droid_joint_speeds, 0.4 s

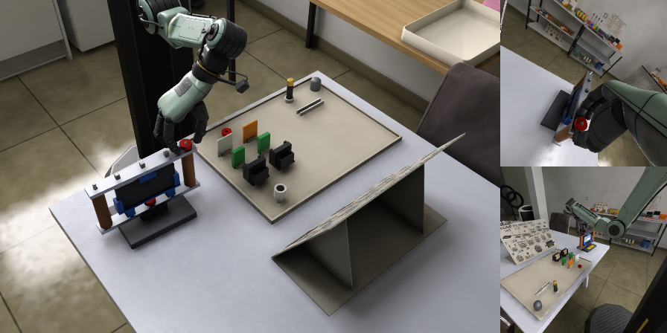R joints -32 16 95 -40 -111 82, 558 151 955, 0 0 -100, 42 -91 0, 36, tips 19 27 149, 30 82 150, 7 83 150, -13 50 71. Torso joints 760. Base. Camera 1455 265 1778, -70 3 -71, 4 100 1

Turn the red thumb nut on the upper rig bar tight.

[0.05, -0.23, 0.32, 0.13, 0.40, -0.69, 0.69, 0.001, 0.003, -0.001, 0.000, 0.000, 0.000, 0.002, 0.000, 0.000, 0.000, -0.003, 0.013, 0.000, 0.000, 0.000, 0.000]
